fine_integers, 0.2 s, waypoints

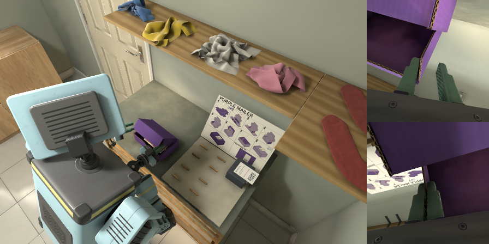R 453 16 961, 99 -9 -5, 10 99 7, 2. L 429 244 970, 93 -35 -12, 35 94 -3, 28. Base. Camera 27 -500 2015, 47 40 -79, 65 -76 1
45278,1575,96104,1356,16177,-150,204,42871,24439,97014,2774,16761,-2921,2821,0,0,0

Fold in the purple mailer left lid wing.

45202,1835,95792,1238,16376,-85,40,43154,25584,97581,4706,16861,-4142,2821,13,96,-2
